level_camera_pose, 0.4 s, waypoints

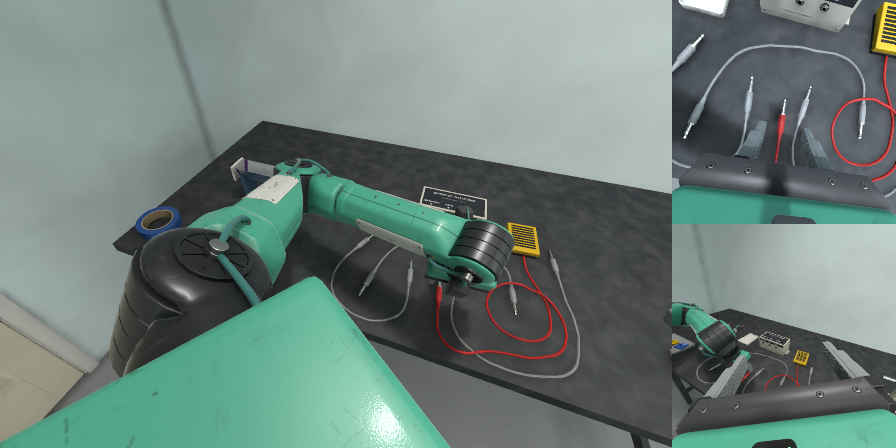R 399 262 151, -8 18 98, 96 -26 13, 110. L 231 522 361, 11 92 38, 95 1 -30, 52. Camera 594, 0 70 72, 100 0 0
R600565288492518598596474513110 L558630340511592538595501470052

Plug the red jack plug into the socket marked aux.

R600566288 L558631340511592537595501470044
